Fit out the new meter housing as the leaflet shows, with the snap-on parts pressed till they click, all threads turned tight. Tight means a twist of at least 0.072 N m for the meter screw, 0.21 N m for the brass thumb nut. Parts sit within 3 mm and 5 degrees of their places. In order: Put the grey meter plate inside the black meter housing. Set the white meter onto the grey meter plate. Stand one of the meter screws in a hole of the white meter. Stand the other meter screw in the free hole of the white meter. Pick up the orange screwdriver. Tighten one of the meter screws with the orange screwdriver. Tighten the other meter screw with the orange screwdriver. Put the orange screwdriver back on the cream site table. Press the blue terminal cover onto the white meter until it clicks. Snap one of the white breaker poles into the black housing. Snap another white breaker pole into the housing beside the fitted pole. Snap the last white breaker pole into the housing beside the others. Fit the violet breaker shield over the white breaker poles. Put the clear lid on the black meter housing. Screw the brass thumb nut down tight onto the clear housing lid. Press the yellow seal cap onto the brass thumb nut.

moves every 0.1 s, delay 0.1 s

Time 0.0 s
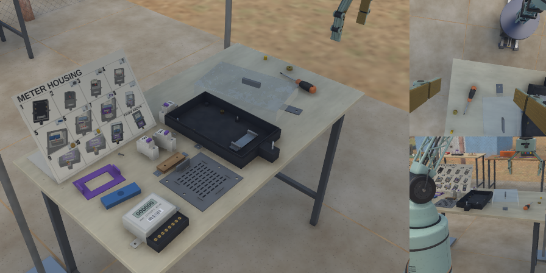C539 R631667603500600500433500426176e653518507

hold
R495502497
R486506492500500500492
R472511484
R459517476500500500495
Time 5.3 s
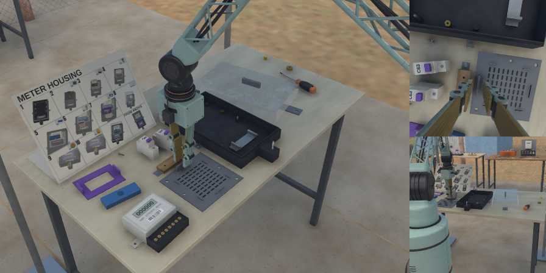C539 R486732508500600500574500433028e554557474

R500502500
hold
R500500500500501500472
hold
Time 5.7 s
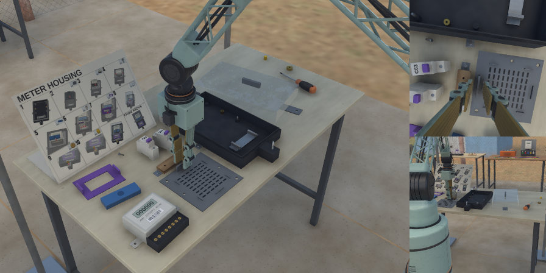C539 R486732508500600500574500432028e554557474

hold
hold
hold
hold
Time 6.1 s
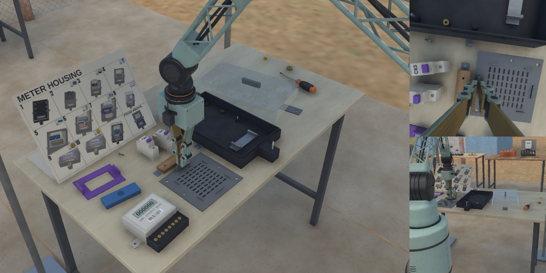C539 R486732508500600500573500432005e554557474

hold
hold
R500490500
R500479501
R500465503
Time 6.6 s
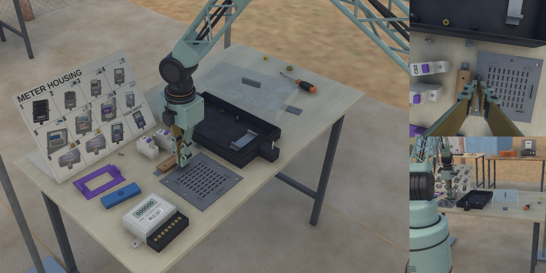C539 R486730508500600500573500432004e556555473

R500460507
R501459516
R502463526
R503473542
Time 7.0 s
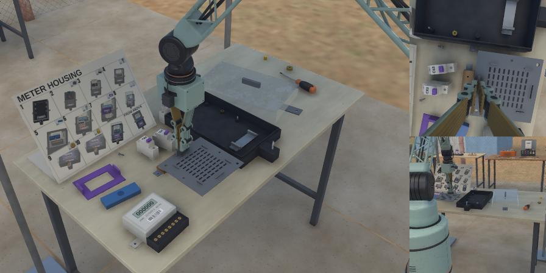C539 R486713512500600501574501432004e563547473

R504483555
R504493564
R504499566
R505500567
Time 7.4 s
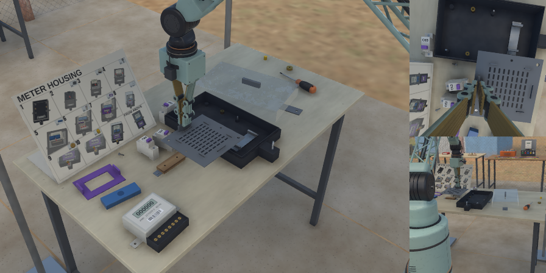C539 R487707535501600499574499432004e566552487

R505502566
R505501566
R504502566
R504507561
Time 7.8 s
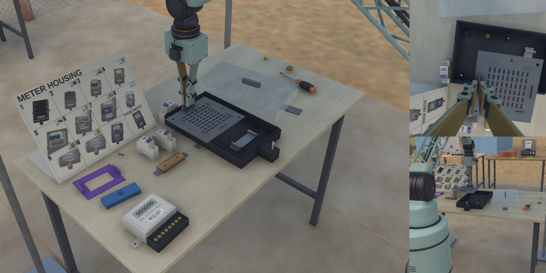C539 R490707563501600498573498432004e568563503

R503513553502500501500
R502523536
R501529521
R500531509
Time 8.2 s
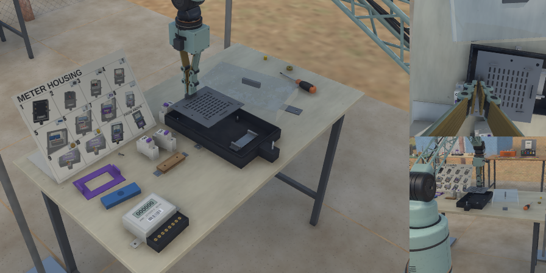C539 R491713582500600498574499432004e568575513

R500525502
R500515499
hold
hold
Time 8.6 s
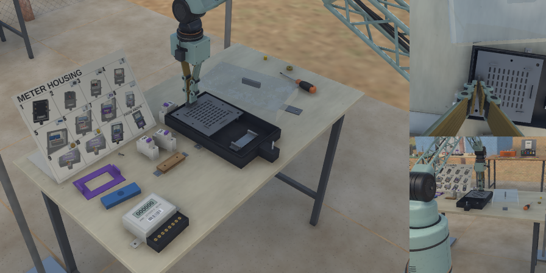C539 R491722584500600500574500432004e567578514

hold
hold
R499504500499500499500
R499507500
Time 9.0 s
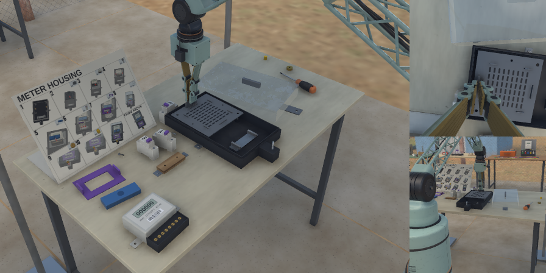C539 R491722584500600500574500432004e566579514

R499511500
R501510499
R501511499
R500510500
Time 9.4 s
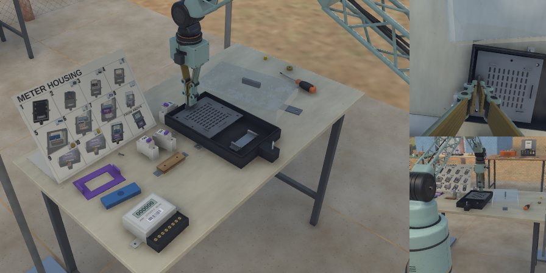C539 R491726583501600499574499432004e565582515

R500506500
hold
hold
R500501500500500500510
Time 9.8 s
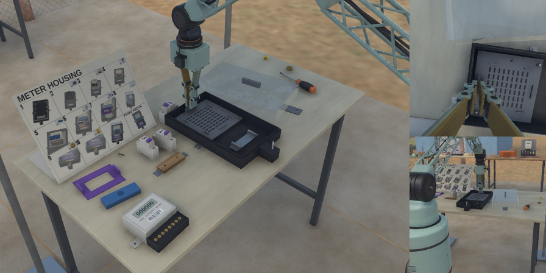C539 R491728583500600500574499432004e565582515

R500501500500500500508
hold
hold
hold
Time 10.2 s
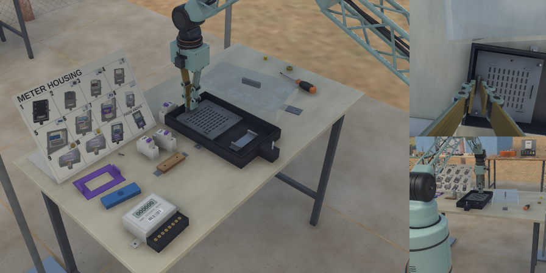C539 R491728583500600500574499432014e565583515

hold
R500490500
R499479498500500500503
R498468491500503500500
R496466481500506499517
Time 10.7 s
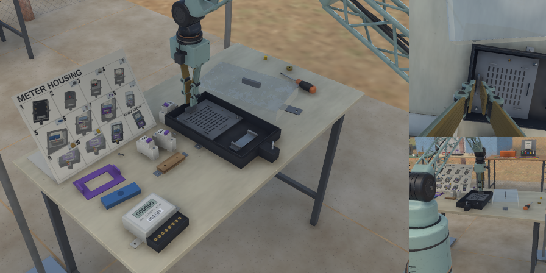C539 R491721582500600500573500431017e566578513

R493474462500512499500
R491486446500517499519
R489496436500520499500
R489498435499521499518
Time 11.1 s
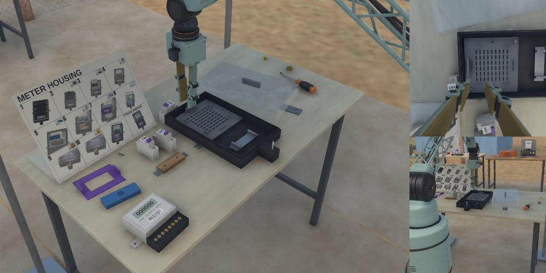C539 R487714562500600501555500417045e565565500

R489499434499522500500
R488500434499521500518
R488499434498521500500
R488500434498521499519
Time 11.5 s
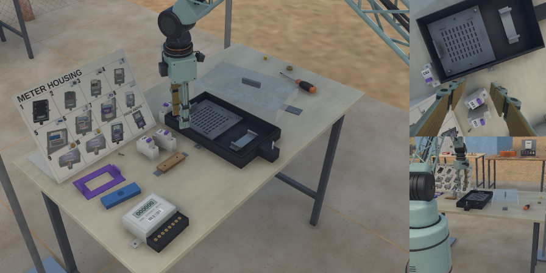C539 R482713534500600501527501404072e561556485

R489500434498521499500
R488500433498521500518
R488500434498521500500
R488499434498521500518
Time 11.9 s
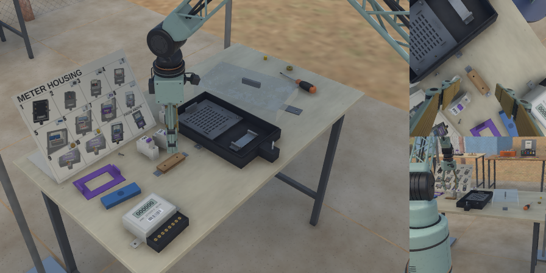C539 R477713506500600501495501400099e558550469

R488501435498521500500
R488500435499521500519
R488499435499520500500
R488500434498520500519
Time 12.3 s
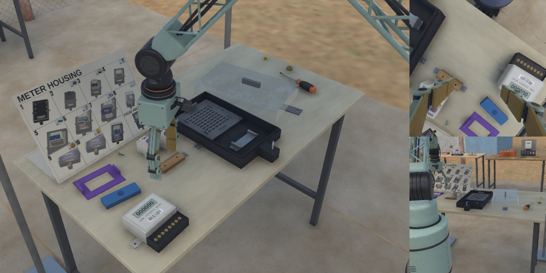C539 R472713478500600502465501406127e554547452

R488501435498521500500
R489504438498520500510
R492513451498515500500
R494523469498510500500
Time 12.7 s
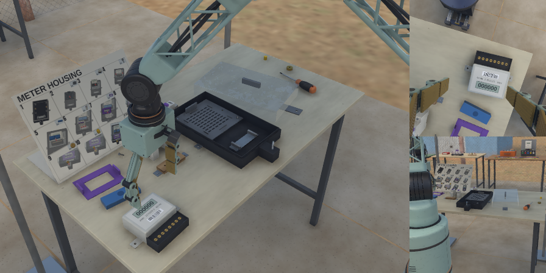C539 R468714455500600501442501419146e551547440

R497527485
R499524495
R500514500499500501500
hold
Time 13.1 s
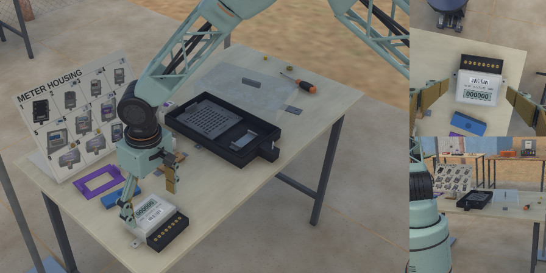C539 R467725449500600500437501422146e545553436

hold
hold
R499506500
R498510500
